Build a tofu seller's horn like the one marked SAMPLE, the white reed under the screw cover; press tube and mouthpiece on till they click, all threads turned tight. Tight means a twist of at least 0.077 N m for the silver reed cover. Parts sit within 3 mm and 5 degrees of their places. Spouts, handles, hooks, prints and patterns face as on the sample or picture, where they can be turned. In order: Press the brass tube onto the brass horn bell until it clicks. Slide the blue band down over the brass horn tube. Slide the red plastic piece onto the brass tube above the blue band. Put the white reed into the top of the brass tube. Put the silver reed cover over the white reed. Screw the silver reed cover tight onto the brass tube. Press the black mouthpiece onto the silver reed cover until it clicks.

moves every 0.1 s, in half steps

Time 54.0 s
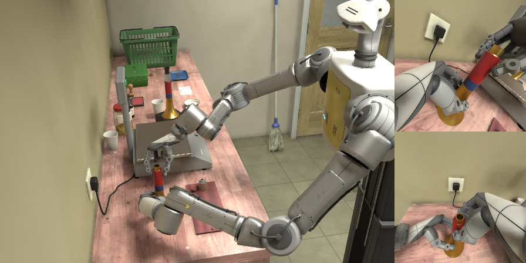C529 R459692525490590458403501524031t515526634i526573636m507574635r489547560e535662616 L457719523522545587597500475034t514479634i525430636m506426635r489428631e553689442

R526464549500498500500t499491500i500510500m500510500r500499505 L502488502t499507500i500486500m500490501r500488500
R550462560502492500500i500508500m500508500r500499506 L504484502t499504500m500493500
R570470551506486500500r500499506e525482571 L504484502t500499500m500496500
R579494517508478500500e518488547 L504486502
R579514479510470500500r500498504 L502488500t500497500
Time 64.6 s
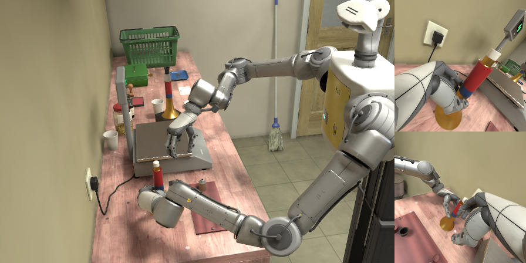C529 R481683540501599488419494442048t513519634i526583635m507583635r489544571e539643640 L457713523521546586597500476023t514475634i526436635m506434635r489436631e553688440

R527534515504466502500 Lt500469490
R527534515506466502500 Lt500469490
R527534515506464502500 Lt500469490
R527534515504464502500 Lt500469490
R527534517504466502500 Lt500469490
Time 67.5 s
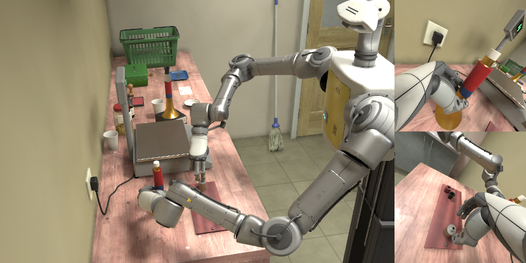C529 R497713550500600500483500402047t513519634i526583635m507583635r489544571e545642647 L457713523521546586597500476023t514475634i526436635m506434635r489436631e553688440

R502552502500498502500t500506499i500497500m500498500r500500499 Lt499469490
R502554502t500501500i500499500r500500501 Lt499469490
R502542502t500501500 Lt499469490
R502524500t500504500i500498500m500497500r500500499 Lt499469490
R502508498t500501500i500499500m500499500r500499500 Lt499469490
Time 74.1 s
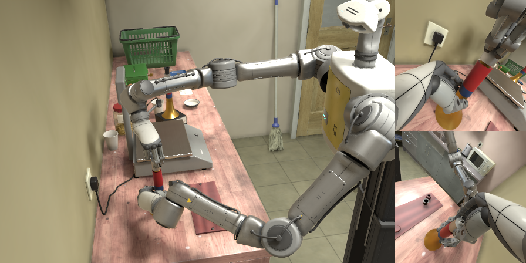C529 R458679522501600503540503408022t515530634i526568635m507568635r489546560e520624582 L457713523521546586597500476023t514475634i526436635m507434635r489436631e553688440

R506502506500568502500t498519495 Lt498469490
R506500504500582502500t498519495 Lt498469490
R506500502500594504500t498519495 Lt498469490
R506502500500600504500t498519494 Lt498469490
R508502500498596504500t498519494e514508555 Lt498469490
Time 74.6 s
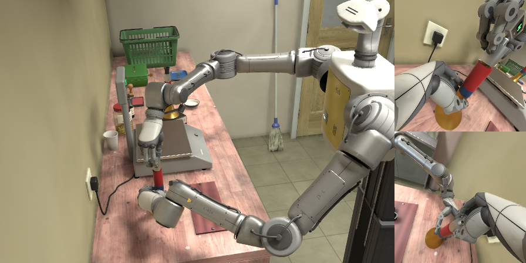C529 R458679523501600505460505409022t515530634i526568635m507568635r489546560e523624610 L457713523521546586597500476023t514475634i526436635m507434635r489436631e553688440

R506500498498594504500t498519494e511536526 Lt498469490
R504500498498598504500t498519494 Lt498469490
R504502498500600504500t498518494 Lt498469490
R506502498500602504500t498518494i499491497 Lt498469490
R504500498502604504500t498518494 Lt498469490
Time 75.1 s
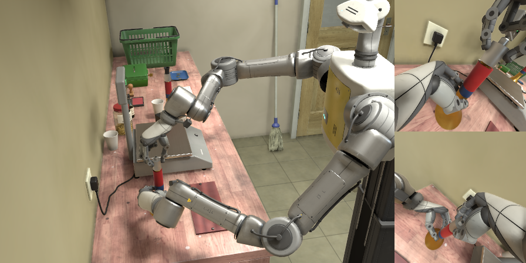C529 R458680523501600502403502478021t515530634i526568635m507568635r489546560e523631610 L457713523521546586597500476023t514475634i526437635m507434635r489436631e553688440

R502500498502604502500t498518495e486512415 Lt498469490
R504500496502600502500t498518495i498492498e486496407 Lt498469490
R504500498504590504500t498518495 Lt498469490
R504500500504570502500t498518495e495502420 Lt498469490
R506500500502538500500t498518495 Lt498469490
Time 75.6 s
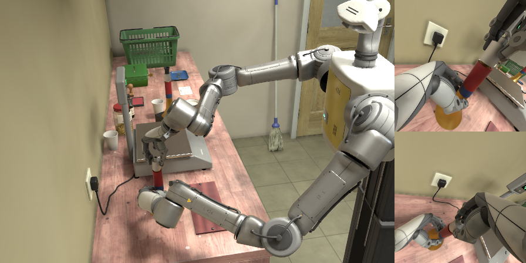C529 R458679523501600502415500553022t515530634i526568635m507568635r489546560e521633589 L457713523521546586597500476023t514475634i526437635m507434635r489436631e553688440

R504500502502514500500t498518495 Lt498469490
Rt498518495 Lt498469490
R504500502t498518495 Lt498469490m500509496
R504500500t498512497i499494498m500494498 Lt498469490
R504500500500498500500t500503500i500499500m500498500 Lt498469490
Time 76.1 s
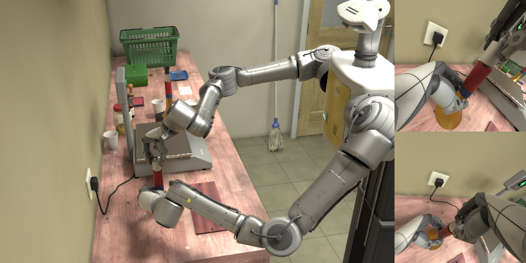C529 R458679523501600503417499555022t515530634i526568635m507568635r489546560e521633587 L457713523521546586597500476023t514475634i526437635m507434635r489436631e553688440

Rt500499500i500501500m500501500 Lt498469490
R502500502500496500500 Lt498469490
Rt500499500i500501500m500501500 Lt498469490
R502500502500496500500t500499500i500501500m500501500 Lt498469490
R504500502500488500500t499496500i500504500m500504500 Lt498469490
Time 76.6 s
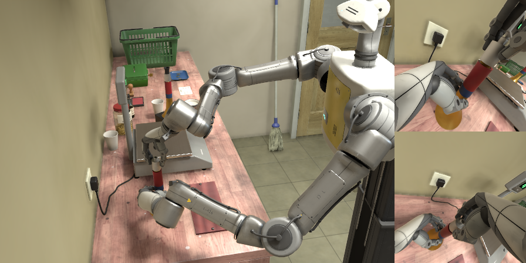C529 R458680522501600503414499552027t515528634i526571636m507571636r489546560e521632588 L457713523521546586597500476023t514475634i526437635m507434635r489436631e553688440

R504500502498466498500t499495500i500508500m500508500r500498504 Lt498469490
R502498502498442498500t499497500i499508500r500499506e502490556 Lt498469490i496516494
R502496504498422498500i500504500m500504500r500499506 Lt498469490
R504496504498408498500i500500499m500500499r500499506 Lt498469490
R502498504498404498500i500499500m500499500r500499505e511490573 Lt498469490
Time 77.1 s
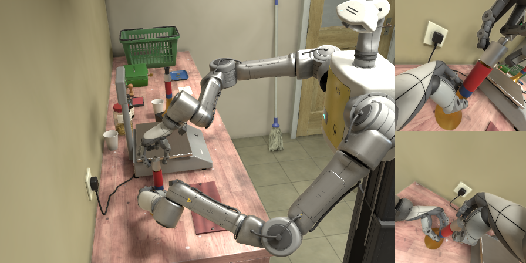C529 R458680523501600504401502488037t514524634i526578635m507578635r489544568e522631603 L457713523521546586597500476023t514475634i524436636m507434635r489436631e553688440

R502498504496404498500i500499500r500499504 Lt498469490
R502496502496404496500 Lt498469490
R502496502496406496500 Lt498469490
R500494502496406498500 Lt498469490i498516494
R500494500496406498500 Lt498469490
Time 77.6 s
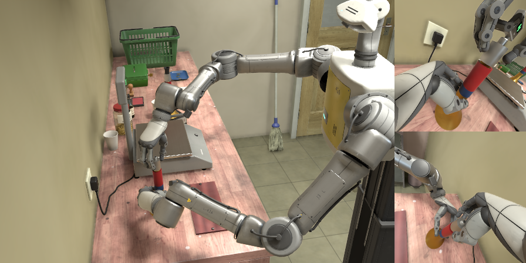C529 R458680523501600504447504415037t514524634i526577635m507577636r489543571e524626614 L457713523521546586597500476023t514475634i524436636m507434635r489436631e553688440

R500494500496404498500 Lt498469490
R502496500498404496500 Lt497469490
R502496498498404496500 Lt497469490
R502496496498410496500 Lt497469490
R506496496498424498500 Lt497469490
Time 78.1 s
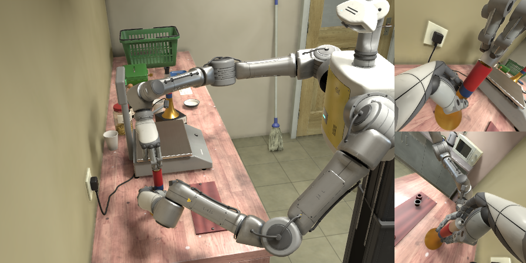C529 R457680523501600503530502405037t514524634i526577635m507577636r489543571e520626594 L456713523521546586597500476023t514475634i524436636m507434635r489436631e553688440

R506496498500438498500 L504498500t497469490
R508496500500458498500 Lt497469490
R512498500502482498500 Lt497469490
Lt497469490
Lt497469490
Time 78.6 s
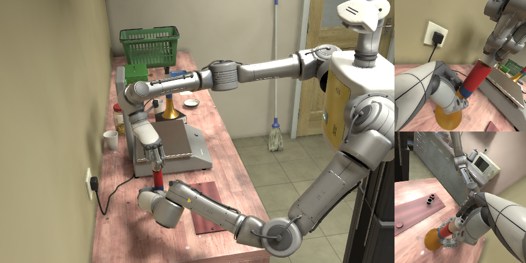C529 R457680522501600503553502415037t514524634i526577635m507577636r489543571e521623574 L457713523521546586597500476023t514475634i524436636m507434635r489436631e553688440

R510498504500500500500 Lt497469490
Lt497469490
R510498502t500502500i500498500m500497500 Lt497469490
R510496506t501505500i500495500m500494500 Lt497469490
R510496510i500495500 Lt497469490i499515494
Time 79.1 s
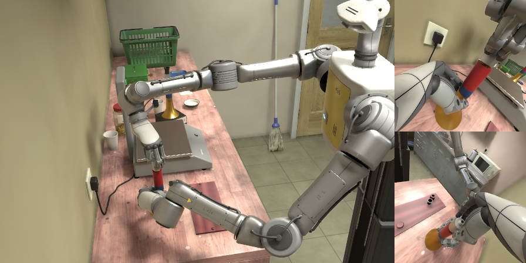C529 R458680523501600503553502415030t515527634i526574635m507573636r489543571e520623575 L457713523521546586597500476023t514475634i524436636m507434635r489436631e553688440

R510496508500502500500t501505500i500495500m500494500 Lt497469490
Rt501504500i500495500m500494500 Lt497469490
Rt500501500i500495500m500494500 Lt497469490
R506498502500508502500t500499500i500494500m500499499 Lt497469490
R506498502500532502500t501506498i499498499m499497498 Lt497469490
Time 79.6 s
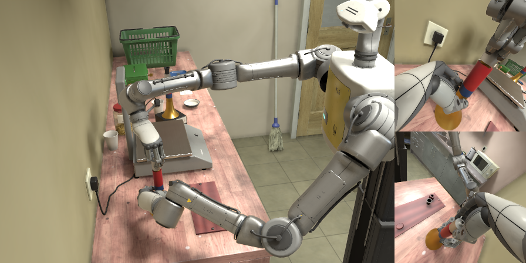C529 R458679523501600503547503412024t515527635i526568636m507569636r489543571e520624579 L457713523521546586597500476023t514475634i526436636m507434635r489436631e553688440

R506498506500556502500t502515496i499496498m499494497r500500497 Lt497469490
R506498508500578502500t502522494i499494497m499491496 Lt497469490
R506496506500592504500t502520495i499492498r500500497 Lt497469490
R506496502498596504500t501518495i498491497r500500497 Lt497469490
R506496500498596504500t501517495m500490496r500500497 Lt497469490
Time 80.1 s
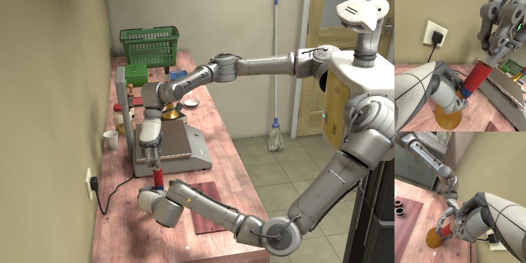C529 R458680524501600504472504404021t515531634i526569635m506569635r489544566e523627609 L457713524521546586597500476023t514475634i526436636m507434635r489436631e553688440

R506496498498596504500t501517495r500500497 Lt497469490
R504496498500596504500t501517495r500501497 Lt497469490
R504498500500596504500t501517495r500501497 Lt497469490
R504496500500596504500t501517495r500501497e493510474 Lt497469490m499509497
R502496500502596504500t501517495m500490497r500501498 Lt497469490
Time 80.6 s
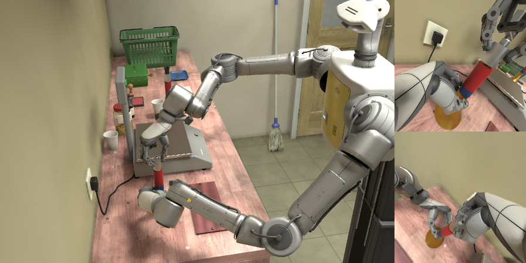C529 R459680524502600502407503463021t515531634i525570635m506569635r489545562e524628613 L457713523521546586597500476023t514475634i526436636m507434635r489436631e553688440

R502496498502596504500t501517495 Lt497469490
R502496498502596504500t500517495r500502499 Lt497469490
R504496498504594504500t500517495 Lt497469490
R504496500504586504500t500517495e492504414 Lt497469490
R504496500504570502500t500517495 Lt497469490
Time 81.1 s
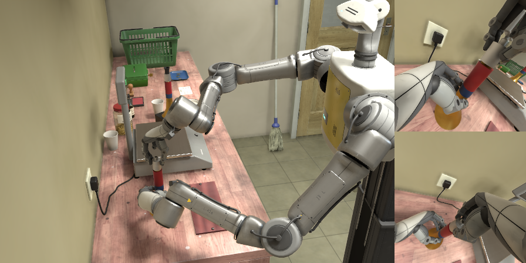C529 R458680523501600502410500545021t515531634i525569635m507569636r489547560e521632594 L457713523521546586597500476023t514475634i526436636m507434635r489436631e553688440

R504496502502540502500t500517495 Lt497469490
R504496502502514502500t500517495 Lt497469490
Rt500517495 Lt497469490
Rt500517495 Lt497469490
Rt500517495 Lt497469490
Rt500517495 Lt497469490
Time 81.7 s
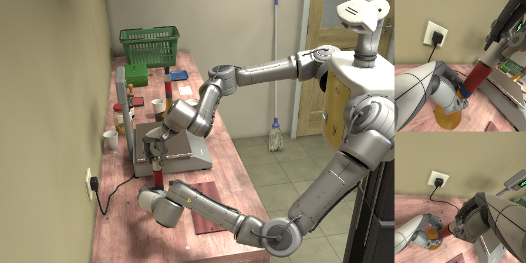C529 R458680523501600503416499555021t515531634i525569635m507569636r489547560e521632588 L457713523521546586597500476023t514475634i526436636m507434635r489436631e553688440

R504494502t500517495 Lt497469490m499509496
R504494504t499517495 Lt497469490
Rt499517495 Lt497469490
Rt499517495 Lt497469490
Rt499517495 Lt497469490
Rt499516495i499491498 Lt496469490
Rt499508498i500496499m500495498 Lt496469490
R504496502500498500500t500499500i499500500m500499500 Lt496469490
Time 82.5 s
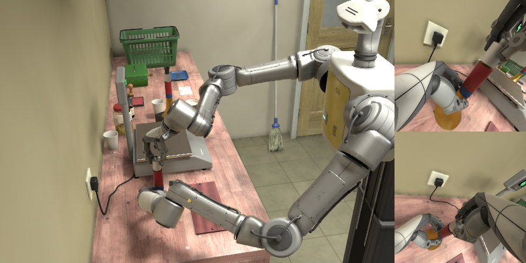C529 R459680523501600503416499555022t515531634i526570635m507569636r489547560e521632588 L457713523521546586597500476023t514475634i526437636m507434635r489436631e553688440

Ri499501500m500501500 Lt496469490
R504496504500498500500 Lt496469490
R504496502500496500500t500499500i500501500m500501500 Lt496469490
R504498502500494500500i500501500m500502500 Lt496469490
R502498502500480500500t499495500i500505500m500505500r500499501 Lt496469490
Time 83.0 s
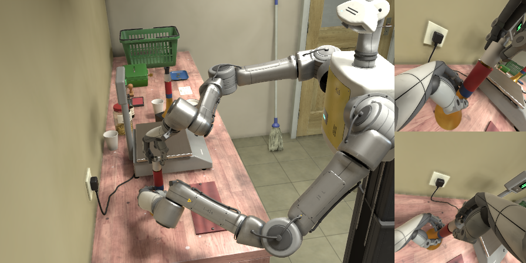C529 R459679523501600503414499552026t515529634i525573636m507571636r489547560e521632590 L457713523521546586597500476023t514475634i526436636m506434635r489436631e553688440

R502498502498456498500t499495500i500507499m500507499r500498505 Lt496469490
R502498504498432498500r500499506e505494566 Lt496469490
R502498504498416498500i500501500r500499506 Lt496469490
R502498504498408498500r500499505e513490579 Lt496469490
R504498502498406496500r500498504 Lt496469490
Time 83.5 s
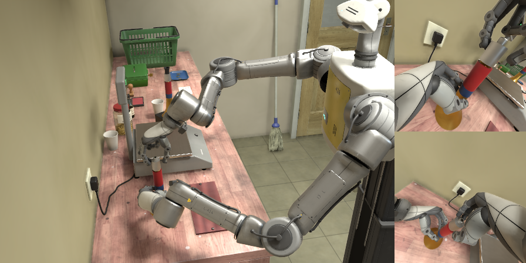C529 R459679524501600504401501490037t514524634i525578635m507578636r489545568e522630606 L457713523521546586597500476023t514475634i525436636m506434635r489436631e553688440

R504498502496404496500r500499503 Lt496469490
R502498500496404498500 Lt496469490
R500496502496406498500r500500501 Lt496469490
R500496502496406496500 Lt496469490
R500496500496406496500 Lt496469490
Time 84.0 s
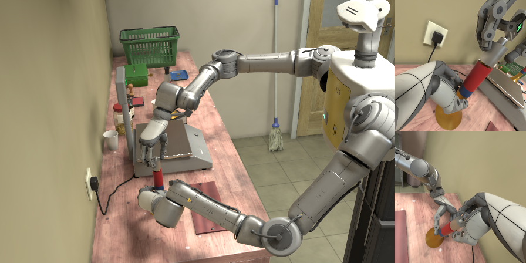C529 R459680524501600504446504416037t514524634i525577636m507578636r489543571e524625615 L457713523521546586597500476023t514475634i525436636m506434635r489436631e553688440

R502496498496406498500 Lt496469490
R502496498498406498500 Lt496469490
R502496498498404496500 Lt496469490
R504496496498410496500 Lt496469490
R504496496500422496500 Lt496469490
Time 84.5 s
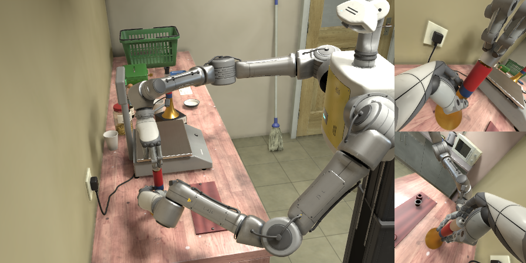C529 R458679524500600502530502405037t514524634i525577636m507578636r489543571e520626593 L457713523521546586597500476023t514475634i526436636m506434635r489436631e553688440

R508498498500446496500 Lt496469490
R512498498500474498500 Lt496469490
Lt496469490
Lt496469490
Lt496469490
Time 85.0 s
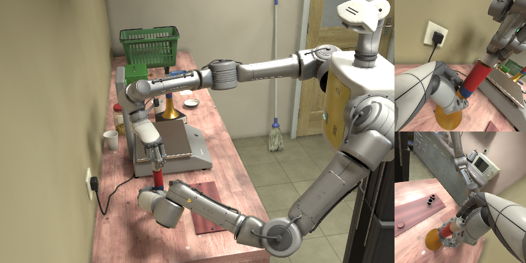C529 R458679524501600502553501415037t514524634i525577635m507578636r489543571e520624578 L457713523521546586597500476023t514475634i526436636m506434635r489436631e553688440

Lt496469490
R508498500 Lt496469490
R512500500 Lt496469490
Lt496469490
Lt496469490
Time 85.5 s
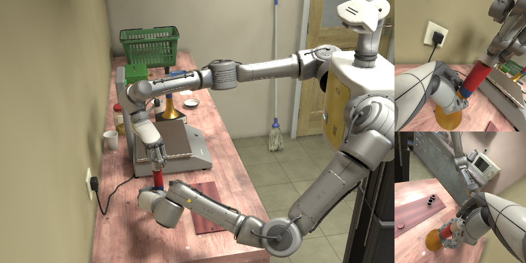C529 R459679523501600502553502415037t514524634i525577636m507578636r489543571e520624579 L457713523521546586597500476023t514475634i526436636m506434635r489436631e553688440

Lt495469490
Lt495469490
Rt500501500i501498500m500498500 Lt495469490
R504498502t501505500i501495500m500495500 Lt495469490
R502498502i500495500m500495500 Lt495469490
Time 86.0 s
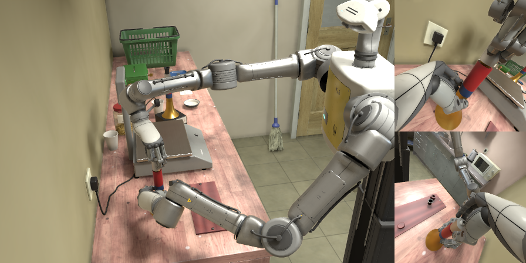C529 R458680523501600502552502415033t514526634i526575636m507576636r489543571e520624579 L457713523521546586597500476023t514475634i525436636m506434635r489436631e553688440

R502498500500502500500t501504500i500494500m500494500 Lt495469490
Rt501504500i500494500m500494500 Lt495469490
Ri500495500m500494500 Lt495469490
R508498504500504502500t500499500i500499500m500499500 Lt495469490
R506498504502526502500t500507498i499497499m500497498r500500499 Lt495469490
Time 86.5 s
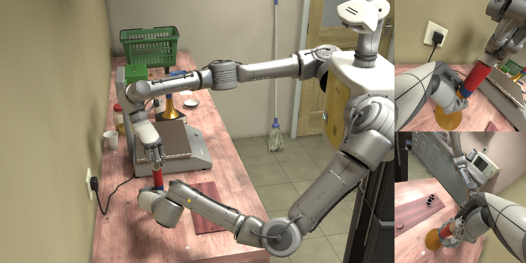C529 R458680523501600503551502414024t515529634i526569636m507569636r489543571e520624578 L457713523521546586597500476023t514475634i525436636m506434635r489436631e553688440

R506498506502552502500t501514496i499494498m499494497r500500497 Lt495469490
R506498506500574502500t502519494i498491497m499491496 Lt495469490
R506496504498590502500t501518495r500500497 Lt495469490
R506496502498596504500t501518495i499490497r500500497 Lt495469490
R506496500498596504500t501517495i499490497m500491497r500500497 Lt495469490
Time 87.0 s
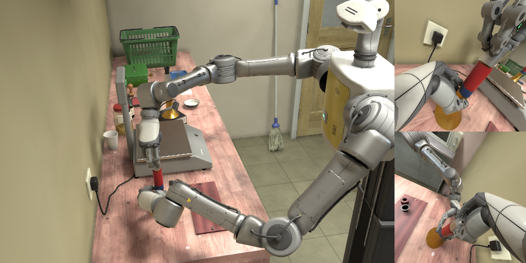C529 R458680524501600504483504402021t515531634i526568635m506569635r489543567e522627608 L457713523521546586597500476023t514475634i525436636m506434635r489436631e553688440

R506496500498596504500t501517495r500500497 Lt495469490i497515494
R504496498500594504500t501517495r500501497 Lt495469490
R504496498500594504500t501517495r500501497 Lt495469490
R504496498500596504500t501517495r500501497e495512478 Lt495469490
R504496500502598504500t501517495r500501498 Lt495469490
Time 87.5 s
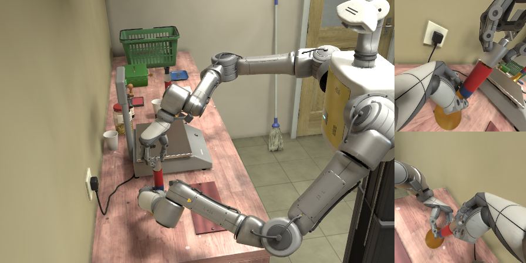C529 R458680523502600502413503452021t515531634i526568635m507569635r489544562e524628613 L457713523521546586597500476023t514475634i525436636m506434635r489436631e553688440

R502496500502596504500t501517495 Lt495469490
R502496498502596504500t501517495r500502499 Lt495469490
R502496498504596504500t501517495e488508411 Lt495469490
R504494500504588504500t501517495 Lt495469490
R504496500504576502500t500517495 Lt495469490
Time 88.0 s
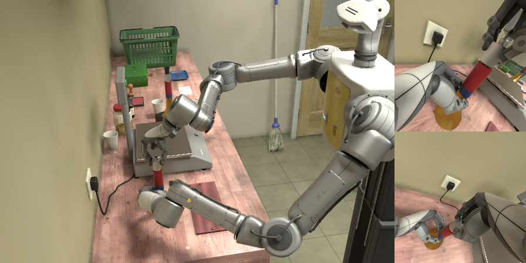C529 R458680523501600502407500536021t515531634i526568635m507569635r489547560e521632595 L457713523521546586597500476023t514475634i525436636m506434635r489436631e553688440

R504496500504546502500t500517495 Lt495469490
Rt500517495 Lt494469490
R504494504502504500500t500517495 Lt494469490
R504496506500502500500t500517495 Lt494469490
Rt500517495 Lt494469489
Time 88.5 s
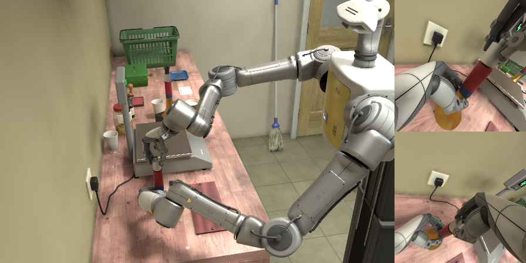C529 R458680523501600503417499555021t515531634i526568635m507569636r489547560e521633588 L457713523521546586597500476023t514475634i525436636m506434635r489436631e553688440

Rt500514497i498492498m500493497 Lt494469489
R504494500500498500500t500505499i499497499m500497499 Lt494469490
Rt500499500i500501500m500501500 Lt494469490m500508497
R502496502500498500500 Lt494469490
R502496504500496500500m500501500 Lt494469490
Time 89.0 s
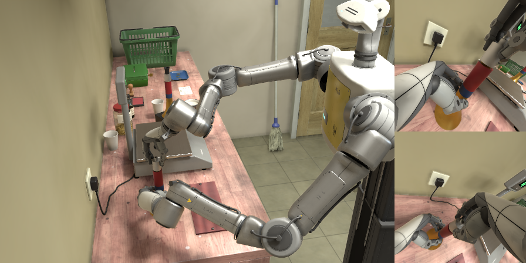C529 R458680523501600503416499554024t515530634i526570636m507571636r489547560e521632588 L457713523521546586597500476023t514475634i525436636m507434635r489436631e553688440

R504498504500496500500t500499500i500501500 Lt494469490
R504498502500494500500t500498500i500502500m500502500 Lt494469490
R504498502500472500500t499493500i500508500m500507500r500499503e499490524 Lt494469490
R502498502500448498500t499494500i499508499m500506499r500498506 Lt494469490
R502498504498426498500t500497500i499504499r500497507 Lt494469490
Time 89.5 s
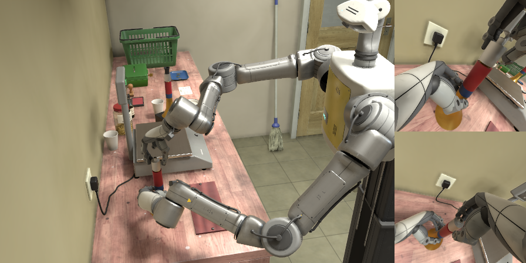C529 R458679523501600504406500535036t514524634i526577636m507576636r489546563e521631594 L457713523521546586597500476023t514475634i525436636m507434635r489436631e553688440

R502500504496412498500r500498507 Lt494469490
R502498504496406498500i500499500e511492575 Lt494469490
R502498502498404498500r500500503 Lt494469490
R502496502498404498500 Lt494469490
R502498502496404496500 Lt494469490
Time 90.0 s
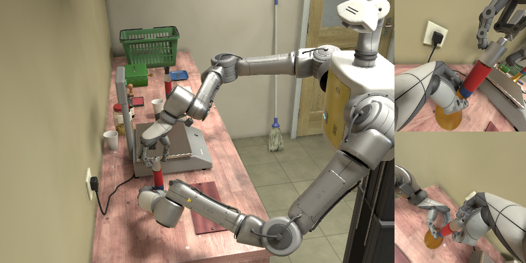C529 R459680523501600504413503450037t514524634i526577635m507577635r489544571e524628613 L457713523521546586597500476023t514475634i525436636m507434635r489436631e553688440

R502496502496406496500 Lt494469490
R500496500496406498500 Lt494469490
R500496500496406498500 Lt494469490
R502496500498406496500 Lt494469490
R502496498498404496500 Lt493469490
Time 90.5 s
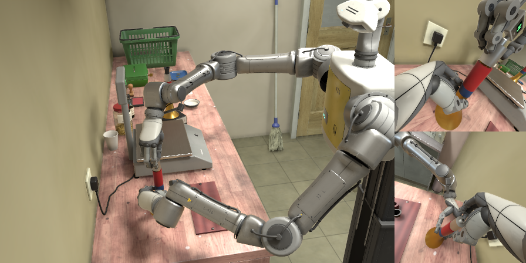C529 R458680524501600504484504401037t514524634i526577635m507577635r489544571e522625608 L457713523521546586597500476023t514475634i525436636m507434635r489436631e553688440

R502496496498406496500 Lt493469490
R504498496498418496500 Lt493469490
R506498498500430498500 Lt493469490
R508498500500452498500 Lt493469490
R510498500502478498500 Lt493469490
